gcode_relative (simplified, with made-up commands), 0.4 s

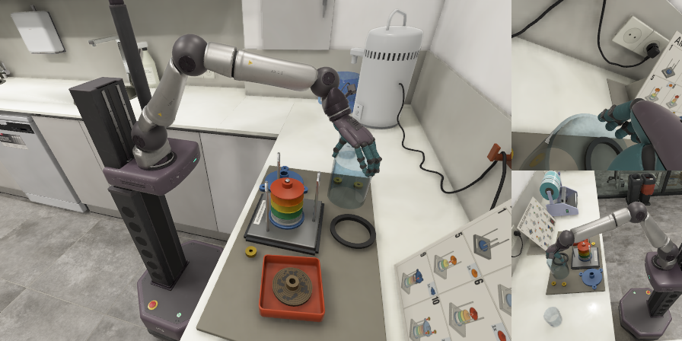R 736 33 158, 1 -1 -100, 89 -46 2, 96, tips 15 -15 121, 21 108 123, 4 105 126, -12 100 122, -27 98 106. Base. Camera 689 -626 567, -29 76 -57, 94 33 -5

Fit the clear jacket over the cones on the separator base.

G91 G1 X-2.0 Y-1.8 Z55.5 A0.0 B0.0 C0.0 S91.2
M100 (thumb) -1.7 0.3 -0.3
M100 (ring) -0.1 -1.4 0.4
